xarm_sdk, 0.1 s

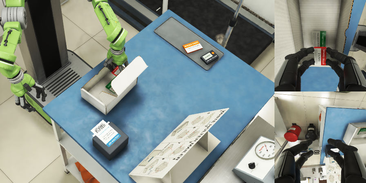R 481 -447 222, 33 12 -94, -8 99 10, 40, tips 18 -28 146, 18 28 147, -18 28 147, -18 -28 147. L 547 -27 100, 3 1 -100, -100 -7 -3, 29, tips 19 22 146, 18 -23 146, -18 -22 146, -18 23 146. Base. Camera 1257 -805 1581, -32 43 -84, 73 68 7
right.set_servo_cartesian([480.6, -447.4, 222.0, 174.1, 19.9, -177.4])
right.set_gripper_position(270)
right.move_thumb(18.1, -28.3, 146.4)
right.move_index(18.4, 27.8, 146.5)
right.move_middle(-18.4, 28.3, 146.7)
right.move_ring(-18.4, -28.0, 146.9)
left.set_servo_cartesian([546.8, -26.8, 100.2, -178.5, 0.7, -86.2])
left.set_gripper_position(196)
left.move_thumb(18.6, 21.9, 146.5)
left.move_index(18.4, -23.1, 146.3)
left.move_middle(-18.4, -22.2, 146.4)
left.move_ring(-18.4, 23.0, 146.2)
base.move(0.0, 0.0, 0.0)

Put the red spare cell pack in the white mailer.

right.set_servo_cartesian([481.2, -447.6, 222.0, 174.1, 19.9, -177.4])
right.set_gripper_position(271)
right.move_thumb(18.1, -28.4, 146.4)
right.move_index(18.4, 27.9, 146.4)
right.move_middle(-18.4, 28.4, 146.6)
right.move_ring(-18.4, -28.4, 146.8)
left.set_servo_cartesian([555.1, -43.2, 67.4, -179.8, 0.1, -86.2])
left.set_gripper_position(95)
left.move_thumb(18.6, 13.5, 143.8)
left.move_index(18.4, -10.9, 142.5)
left.move_middle(-18.4, -9.2, 142.6)
left.move_ring(-18.4, 10.3, 142.4)
base.move(-0.1, -0.1, 0.0)
